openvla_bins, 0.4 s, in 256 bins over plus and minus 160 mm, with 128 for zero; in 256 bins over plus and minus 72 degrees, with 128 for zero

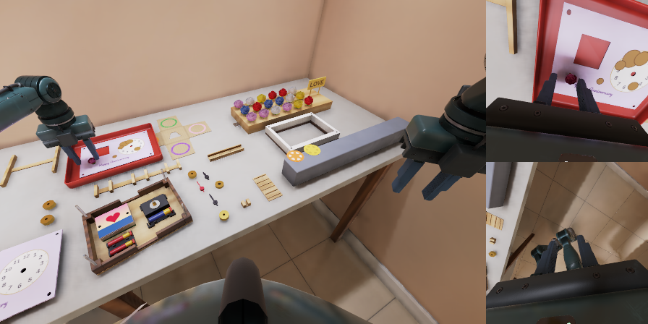R 291 44 353, 0 72 70, 94 24 -25, 36. L -465 -13 618, -1 72 69, 88 -33 35, 36. Base. Head 0 44. Camera 457, 0 -72 -69

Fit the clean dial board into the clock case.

128 128 128 128 128 128 84 140 107 78 128 124 124 84 128 128 128 128 128
